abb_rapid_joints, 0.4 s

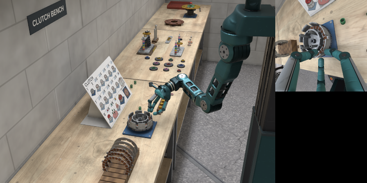R joints 56 14 87 79 -95 100, 449 -195 945, 49 37 -79, -63 -47 -62, 22, tips 0 -19 152, 17 10 153, -17 10 152. Torso joints 760. Base. Camera 304 1362 1905, 13 -87 -47, -99 -13 -2
MoveAbsJ [56.1,13.5,86.7,78.7,-95.0,99.5], vmax, fine, tool0;
g_MoveTo 22.3;
Set_thumb [0.0,-19.0,152.1];
Set_index [16.9,9.8,152.5];
Set_middle [-17.2,9.9,152.3];
Set_torso [760.4];
Set_base [0.0,0.0,0.0];

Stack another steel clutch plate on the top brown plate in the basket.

MoveAbsJ [48.8,0.5,103.7,82.0,-84.4,102.3], vmax, fine, tool0;
g_MoveTo 22.2;
Set_thumb [0.0,-19.2,152.2];
Set_index [17.0,9.4,152.6];
Set_middle [-16.9,10.1,152.3];
